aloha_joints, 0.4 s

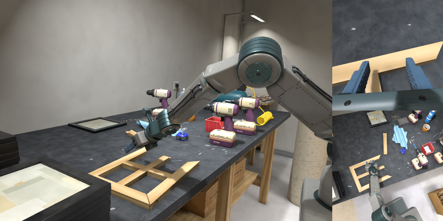R joints -42 50 -42 97 -36 -6 -108, 759 90 71, 77 -14 -62, -18 -98 1, 58. Torso joints 555. Base. Camera 202 787 402, 50 -84 -20, -85 -52 3
[-0.733, 0.871, -0.734, 1.691, -0.624, -0.105, -1.879, 0.52, 0.555, 0.000, 0.000, 0.000]

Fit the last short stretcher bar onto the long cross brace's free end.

[-0.448, 0.893, -0.563, 1.501, -0.726, -0.019, -1.891, 0.52, 0.555, 0.000, 0.000, -0.001]
